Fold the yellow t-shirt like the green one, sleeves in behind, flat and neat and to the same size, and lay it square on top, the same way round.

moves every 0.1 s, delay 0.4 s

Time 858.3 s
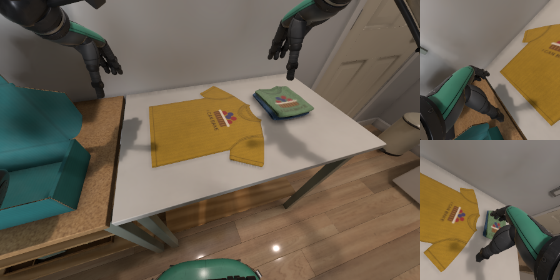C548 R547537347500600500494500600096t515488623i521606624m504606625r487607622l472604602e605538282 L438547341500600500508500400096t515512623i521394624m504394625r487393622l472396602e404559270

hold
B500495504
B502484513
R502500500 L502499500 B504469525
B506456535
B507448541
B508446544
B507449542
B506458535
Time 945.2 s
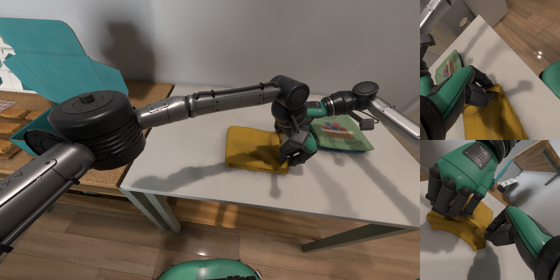C548 R565591342463593505408463513000t513537625i517550625m504550625r488547622l473549609e619557258 L558592312483599502402483514001t515459622i520442625m504443625r488447621l472444609e464540289

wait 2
R500499500t504522491i503488495m500498498r499503500l499503500 L501500499t502488495i500508497m500503498r499499501l500499501
R499498500500500498500t503505497i503502500m500510500r499514502l497513502 Lt501502500i501498500m500495500r499491501l499491501
Rt502484499i502519501m500523501r499524501l498525501 L502499499t500517502i501487501m500487501r500484500l500485501
R499498500500500498500t501476500i501526500m500526501r500524500l500526500 L502499500499500500500t499522502i500484501m500487501r500481500l501482500
R500499500500500497500t501475500i501524499m500519500r501516499 Lt499520501i500486500m500488500
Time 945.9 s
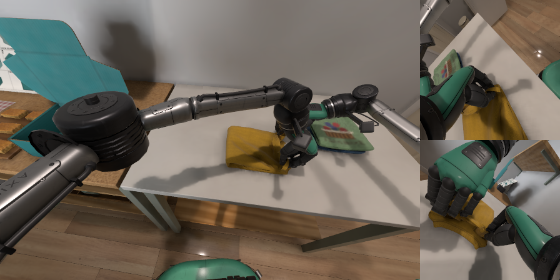C548 R566592342463593505408462513000t513537625i517550625m504550625r488547622l473549609e619557258 L559593312482598503403482513001t515459622i520442625m504443625r488446621l472444609e465540289

R500499500500500497500t500488500r501509499l501509499 L502500499t500510501i500494500m500494500r500493500l501493499
R499499500500500498500r501506499l501505499 L502499499500500499500t500503500
R499498499500500498500
hold
R500499500 L500500499
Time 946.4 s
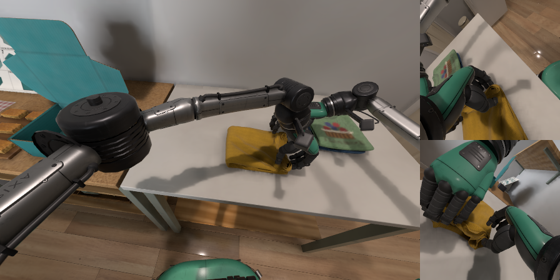C548 R566592342467594505407466513047t515515624i521577626m504578626r487575622l471578610e619556258 L560593311482598502403482514038t515480624i521426625m504427625r487426622l473425610e466540289

hold
hold
hold
R497500500499500496500t500506500i500496500m500496500r500496500l500495500 L500499501499500496500
R495502499499500491500i500495500m500495500r500495500 L499500502499500491500
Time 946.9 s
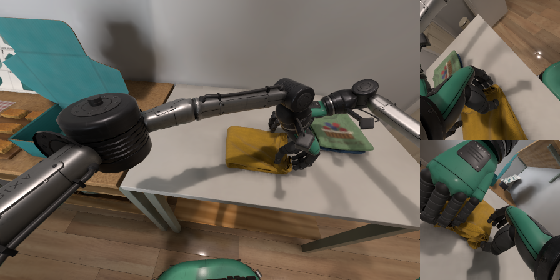C548 R566591342469595505406469513050t515514624i521579625m504579625r488579621l472582609e619556259 L560593311483599502402483514040t515481624i521426625m504426625r487425622l473423609e466540289

R494503499499500489500t500506500m500495500l500495500 L498500502499500489500
R494503499498500489500t500504500i500496500m500495500r500495500l501496500 L497500502499500488500
R495502498498500489500t500502500i500499500m500499500r500495500l501495500 L498501502498500488500
R497502498499500489500t500509499i500496500m500498500r500495500l500495500 L499502503498500489500e483508500
R498502498499500491500t500501500i499500500r500499500l500499500 L499502502498500490500
R499502498499500494500t500507499i500496500m500497500r500497500l500497500 L499501501499500491500e488504500
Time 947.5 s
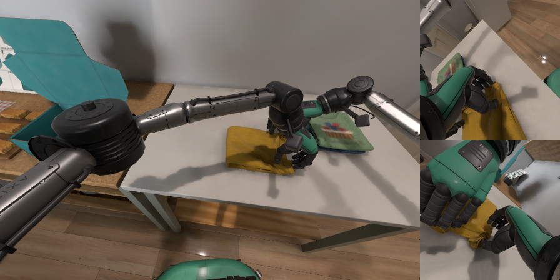C548 R564592342481598503403481514039t515520624i521575625m504574625r488575621l472576609e618555261 L560593312495600501401495514040t515481624i521426625m504426625r487425622l473423609e459545289

R502502498499500496500t500497500i500499500m500499500r499502500l500502500 L503501501499500493500
R506502498500500497500 L506501501499500495500
R511502497500500497500i500501500r500503500l500503500 L511502499499500496500
R513501497 L513501498499500496500
R513500497 L512500498
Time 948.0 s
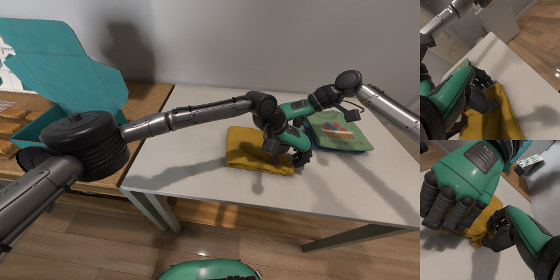C548 R564594341496600501401496514030t515526624i521571625m504571625r488569621l473571609e618554263 L561594313514599498402514514040t515481624i521426625m504426625r487425622l473423609e453549289

R511500498 L511501498
R510500498 L510501498
R509500499 L510501498
R508500499 L509500499
R507500499 L508500499
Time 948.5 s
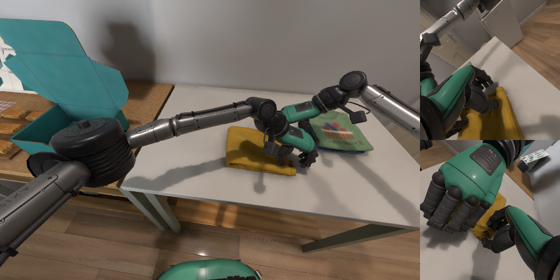C548 R569595340500600500401500514033t515523624i521571625m504571625r488572621l472574609e619553261 L566594313520598497403521514040t515481624i521426625m504426625r487425622l473423609e456551288

R506500499 L507500499
R505500499 L506500499
R503500499 L504500499
hold
hold
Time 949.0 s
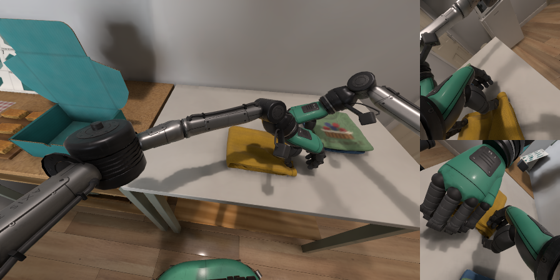C548 R574595339500600500401500514034t515523624i521571625m504571625r488572621l472574609e620552259 L571595312520598497403520514040t515481624i521426625m504426625r487425622l473423609e462552287

R500499500
R500498500 L500498500
R500491499 L500492500501499501500
R501484499499501499500 L499485499
R501479500499503499500 L498481499500498502500e496484505
R501479500500504500500 L497479500500496503500
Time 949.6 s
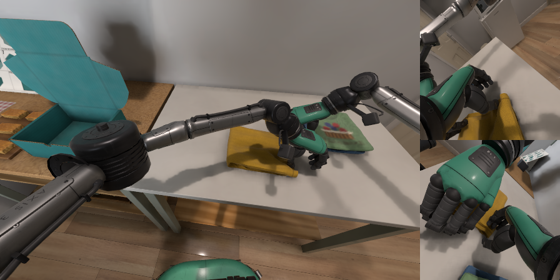C548 R575595339500600500401500514034t515523624i521571625m504571625r488572621l472574609e621552259 L573595312520598497403521514040t515481624i521426625m504426625r487425622l473423609e463552287

R503479500500504500500e504490497 L493479501501493503500
R506479501500506500500 L489480501501491503500
R508480502500508500500 L482481502500488504500
R510481502500509500500 L476482503499486504500
R511482503500509500500 L470482505499484504500
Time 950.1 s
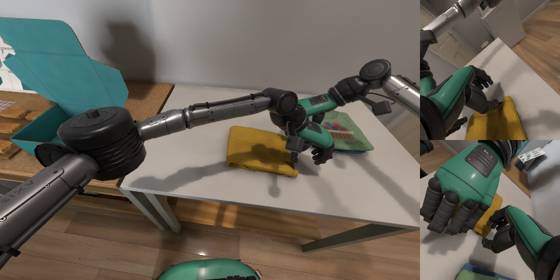C548 R576586338500600500402500518034t515523624i521571625m504571625r488572621l472574609e622548258 L572586312517599499402517509040t515481624i521426625m504426625r487425622l473423609e460543290

R511484504500509500500 L467483505499482504500
R510486503500509500500 L467485506499482504500
R509488502500508500500 L467488506499482504500e474478498
R507489502500507500500 L468489506498483504500e476481497
R506490503500506500500 L468489506498484503500e477485496
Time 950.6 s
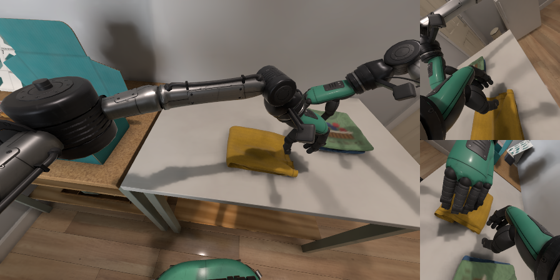C548 R581576340500600500406500533034t515523624i521571625m504571625r488572621l472574609e624544256 L559576314510599502402511484040t515481624i521426625m504426625r487425622l473423609e447532292

R505491503500506499500 L468490506499484503500e477487495
R504492502500506499500 L469491507499485503500e478487494
R503493501500505500500 L470493506498486502500
R503494501500504500500 L472494506499487502500
R503496501500503500500 L474495506499489501500
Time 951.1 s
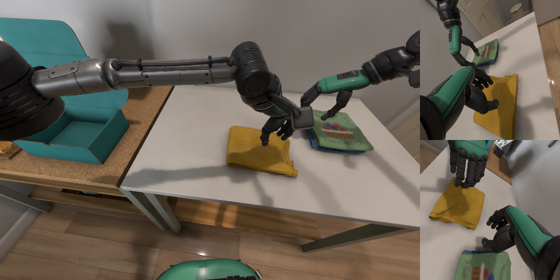C548 R585570341500600500411500545034t515523624i521571625m504571625r488572621l472574609e625542255 L542570317504600502412505453040t515481624i521426625m504426625r487425622l473423609e433523290

R502498501500502500500 L477496506499490501500
R501499501501502500500 L481497504499491501500
R500499501501502500500 L485498503500493501500
R500499500500501500500 L491499502500496501500
R500500500
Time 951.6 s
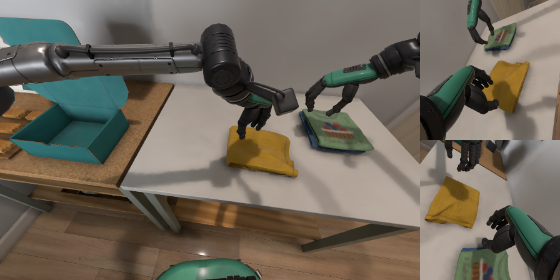C548 R587567342500600499415501553034t515523624i521571625m504571625r488572621l472574609e625541254 L526566320502600501426502433040t515481624i521426625m504426625r487425622l473423609e423520286

hold
L500500500
hold
B499497504
B496491510
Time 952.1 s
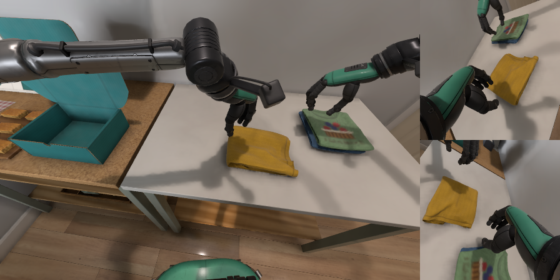C548 R587567343500600500416500554034t515523624i521571625m504571625r488572621l472574609e625541254 L521566321500600500432501427040t515481624i521426625m504426625r487425622l473423609e420519285

B493485516
B491479522
B488473529
B486468535
B485464540
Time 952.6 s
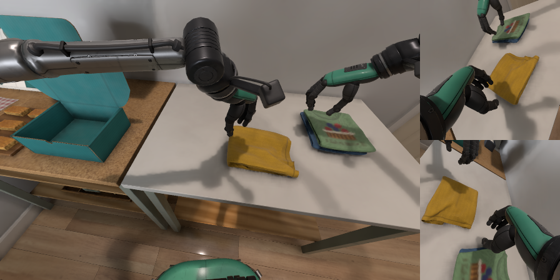C548 R587567342501600500416501554034t515523624i521571625m504571625r488572621l472574609e626541254 L521566321500600500432501427040t515481624i521426625m504426625r487425622l473423609e421519285

B483459544
R501500500 B482456548
B481454550
B481452551
B480451552
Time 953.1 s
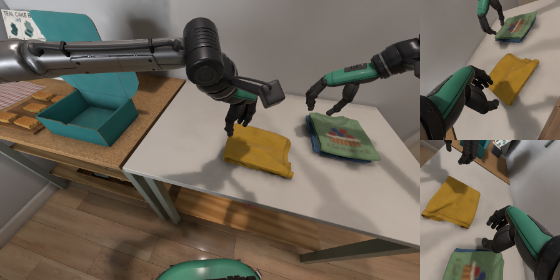C548 R587567342500600500416501554034t515523624i521571625m504571625r488572621l472574609e626541254 L521566321500600500432501427040t515481624i521426625m504426625r487425622l473423609e421519285

B480452552
B481453551
B482455549
B483458546
B484462542
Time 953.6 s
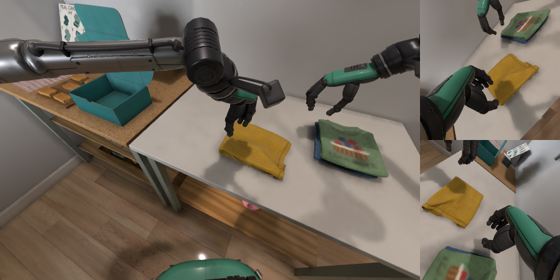C548 R587567342500600500416500554034t515523624i521571625m504571625r488572621l472574609e625541254 L521566321500600500432500427040t515481624i521426625m504426625r487425622l473423609e420519285

B485466537
B487471531
B490477525
B493483519
B495489512
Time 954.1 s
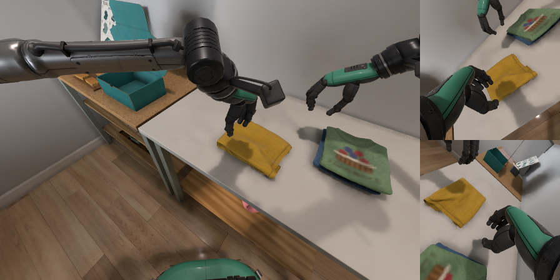C548 R587567342500600500416500554034t515523624i521571625m504571625r488572621l472574609e625541254 L521566321500600500432500427040t515481624i521426625m504426625r487425622l473423609e420519285

B497495506
hold
hold
hold
hold
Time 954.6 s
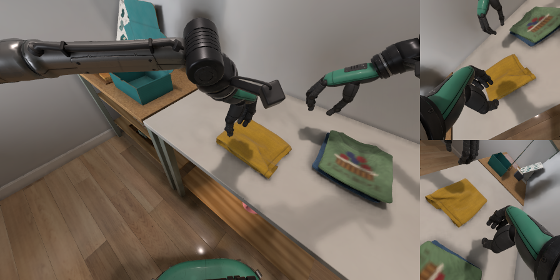C548 R587567342500600500416500554034t515523624i521571625m504571625r488572621l472574609e625541254 L521566321500600500432500427040t515481624i521426625m504426625r487425622l473423609e420519285

hold
hold
hold
R497500502t500501500i500499500m500499500r500499500l500499500 L500500501500498500500t500497500i500503500m500502500r500503500l500502500
R493500504500499500500t500503500 L500500502500495500500i500502500m500501500r500504500l500504500
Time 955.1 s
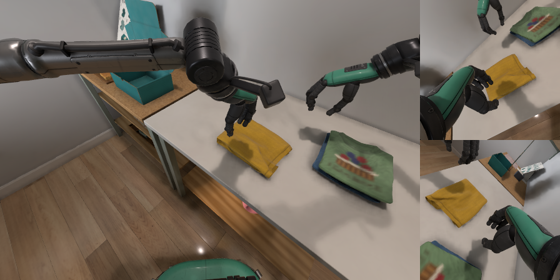C548 R587567342500600500416500554034t515523624i521571625m504571625r488572621l472574609e625541254 L521566321500600500432500427040t515481624i521426625m504426625r487425622l473423609e420519285

R491500505t500501500 L500501503500493499500t501490498i500505499m500503499
R490500506499499501500t500503500i500499500m500499500 L500501504499492499500t500499500i500501500m500501500
R488501507499498501500t500499500m501500500 L499502504499491499500t500493499i500505499m500503499
R487501508 L499502505499489500500t499503501i500500501m500501500
R485502509499498500500m500501500 L499503505500488500500t500497500i500502500m500501500
R484503509499498501500 L499503506500488499500t500503501i500498501
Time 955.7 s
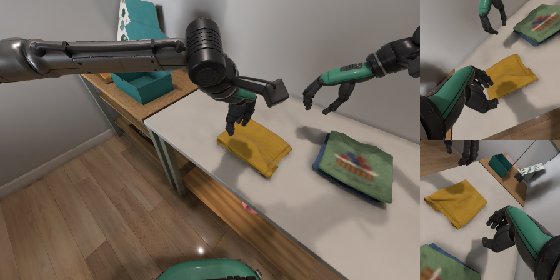C548 R584567344500600500415500553031t515524624i521571625m504570625r488571621l472573609e624543257 L521566322501600500438501422031t515475623i521429625m504428625r487429622l473427609e421519286

R483504509499498501500 L499505506499487499500i500499500
R482504510499498501500 L499506506499486499500
R481505510499497501500 L499506506500486498500e507498502
R480506510499497501500 L499506507500486498500t500501500
R480507510499497500500 L498507508500485499500
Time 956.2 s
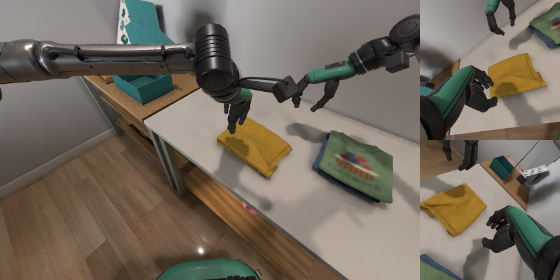C548 R577568348499600498414500550032t515524624i521570625m504570625r488571621l472573609e620545263 L520568325502600499453501412029t515474624i521431625m504429625r487429622l473427609e423519286

R480507510499497500500 L498508508499484499500
R479507510498497501500 L498508507499485498500
R479508510498497501500 L498509507499485498500
R479509509498497500500 L498510507499485498500
R479510509498497499500 L498511508499485498500
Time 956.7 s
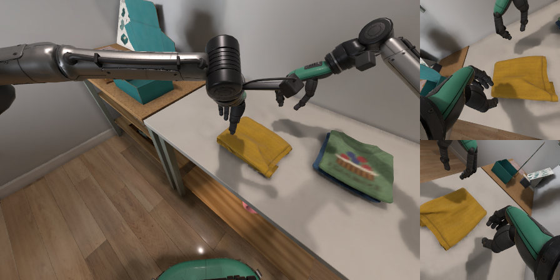C548 R566572354498600495411500545032t515524624i521570625m504571625r488571621l472573609e612548273 L520571329506600499481500402032t515477624i521430626m504429625r487429622l473427609e428519288

R480512508498497499500 L498512508498486498500e509503502
R480513508498497499500 L498513507498487498500
R481512507498497498500 L498512507498487498500
R482513506498497498500 L498513507498488498500
R483512506498497498500 L497512507498489498500
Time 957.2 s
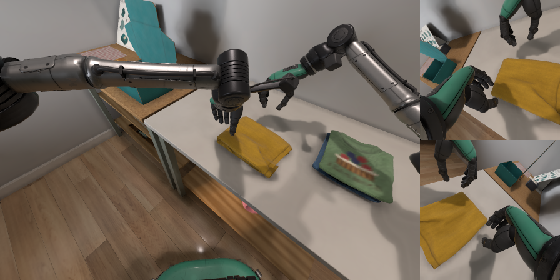C548 R555577359498599490408502540032t515524624i521570625m504571625r488571621l472573609e602550281 L519577333510599499510498400032t515477624i521430626m504429625r487429622l473427609e433522290

R484512505497498498500 L497512506498490498500
R486510504498498498500 L498510504499491498500
R488509504499498499500 L499509504499492498500
R490508503499498499500 L499508504499493498500
R491507502498498499500 L498507503499494498500
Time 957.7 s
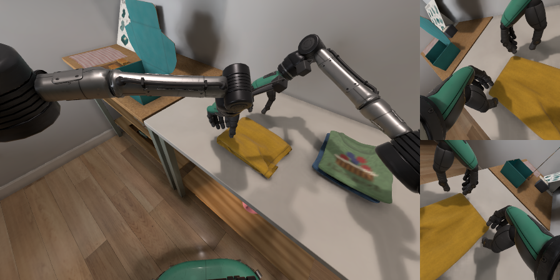C548 R545584363502599485406507535032t515524624i521570625m504571625r488571621l472573609e592551288 L518584337515599497531493405032t515477624i521430626m504429625r487429622l473427609e436527291

R495504501499499499500 L499504501
R498501501
R500499500
hold
hold
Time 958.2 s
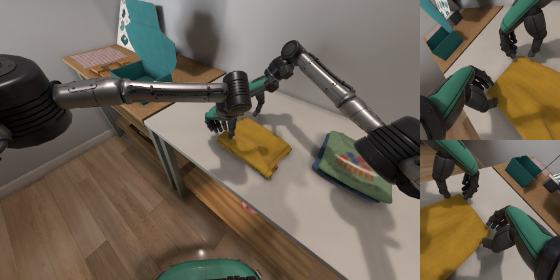C548 R539589364505598481405510531032t515524624i521570625m504571625r488571621l472573609e586551291 L517589339519598497543489410032t515477624i521430626m504429625r487429622l473427609e438530291

hold
R498500500 L498500502
R496501501500500499500 L496501503499500500500
R494503501500500498500 L494502505498500500500
R493503501 L493503505498500500500
R494505501500500498500 L494505505
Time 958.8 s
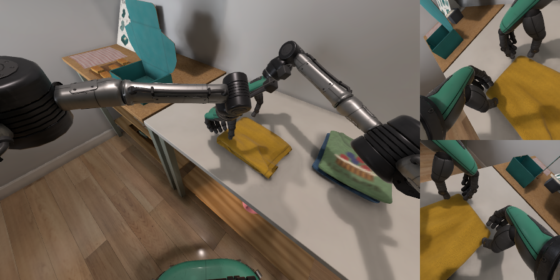C548 R539589365505598482406510531032t515524624i521570625m504571625r488571621l472573609e586551291 L517589340519598497543489410032t515477624i521430626m504429625r487429622l473427609e438530291

R496506501501500498500 L496506504499500501500
R497507501501499498500 L497507503498500501500
R498507501 L498507501
R498507501501500499500 L499508501499501500500e500500500
R499508501 L499508501499500500500
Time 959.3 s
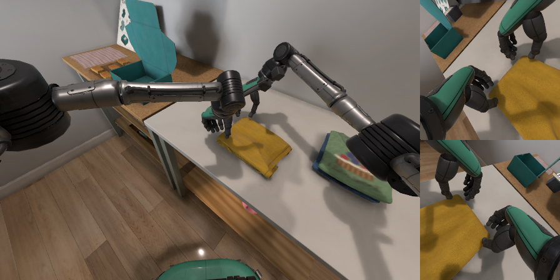C548 R537591365507598482406513531032t515524624i521570625m504571625r488571621l472573609e584551292 L514591342519598495543487411032t515477624i521430626m504429625r487429622l473427609e436531291

R500507500500500499500 L500506500499500500500
R500506499500500499500 L500506499
hold
R500501500 L499501500
hold
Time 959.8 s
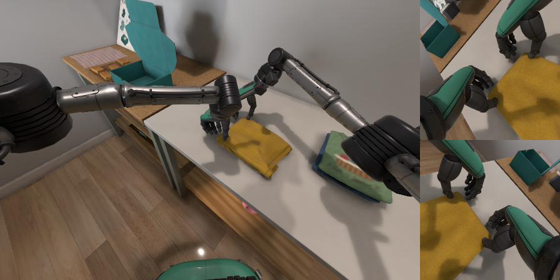C548 R536595366510598483406515531032t515524624i521570625m504571625r488571621l472573609e583552292 L513595343518598492543485411032t515477624i521430626m504429625r487429622l473427609e437531291

L500500500
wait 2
R500502499 L500501500
R500503499 L500503499
R500503499 L501503499
R500503499 L501503500
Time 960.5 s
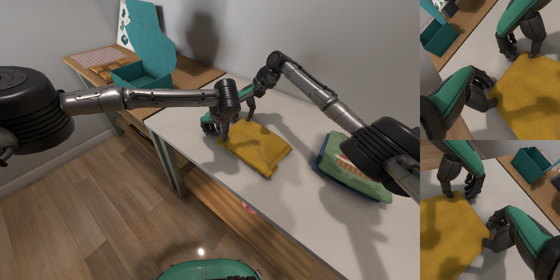C548 R535596366511598483406515531032t515523624i521570625m504571625r488571621l472573609e582553292 L513597343518598492543485411032t515477624i521430626m504429625r487429622l473427609e437532291

R501503499 L501503500
R501503499 L500503499
R500503500 L500503499
R500503500t500500501 L501503499
R500503499 L501503500
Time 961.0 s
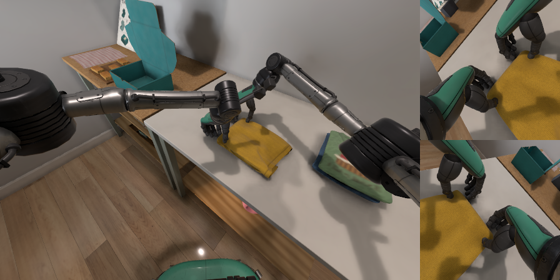C548 R536598366511598483406516531032t515523624i521570625m504571625r488571621l472573609e583554292 L513598343518598492543485411032t515477624i521430626m504429625r487429622l473427609e437533291

R501504499 L501504500
hold
Lm500499501
Rt500499500m500501501
Lm500499502
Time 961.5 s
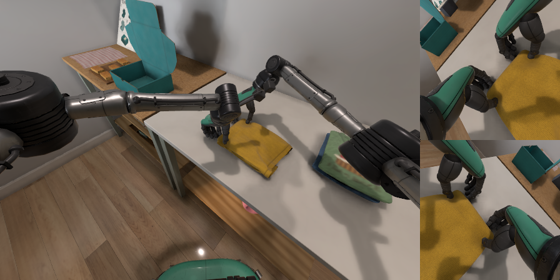C548 R536599366511598484406515531031t515523625i521570625m504570625r488571621l472573609e583554291 L514599343518598492543485411032t515477624i521430626m504430624r487429622l473427609e438534291

hold
L501503499m500498502
Rt500500499 L501503499499500500500
Rm500502502
Lm500497502
Rm500501502r500499500l500499500 Lt500498500i500502500m500499501r500502500l500501500
R501504499500500501500t500504500i500496500m500496500r500495500l500495500 L501503499500500500500t500495500i500505500m500504501r500506500l500505500
R502504499500500502500m500495500 L501503499502500501500i500505500m500505500
R502504499500500502500i500496500m500495500r500495500l500495500 L501503498503500501500t500495500i500506500m500505500r500506500l500505500
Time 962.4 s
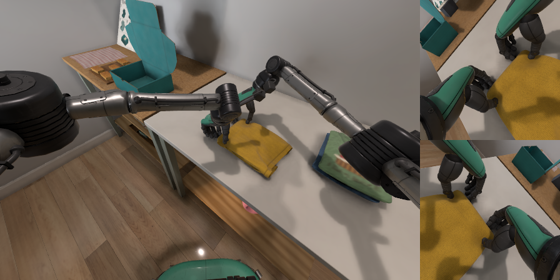C548 R536599366510598484406515531032t515523624i521570625m504570625r488571621l472573609e583554292 L514599343517598492543485411032t515477624i521430626m504431625r487429622l473427609e438534291

R501503500500501503500t500504500i500496500m500496500r500495500l500495500 L501502498503500501500t500495500i500506500m500505500r500506500l500505500
R501503500i500496500m500496500r500495500l500495500 L500502500t500495500i500506500m500505500r500506500l500505500
R501503500500500501500t500504500i500496500m500496500r500495500l500495500 Lt500494500i500507500m500505500r500506500l500505500
Rt500504500i500495500m500496500r500495500l500495500 L500503500500500501500t500494499i500507499m500505500r500506500l500505500
Rt500505500i500495500m500496500r500495500l500494500 L500504500t500498499i500508499m500505500r500506500l500505500
Rt500506500i500495500m500496500r500495500l500494500 Li500508499m500505500r500506500l500505500
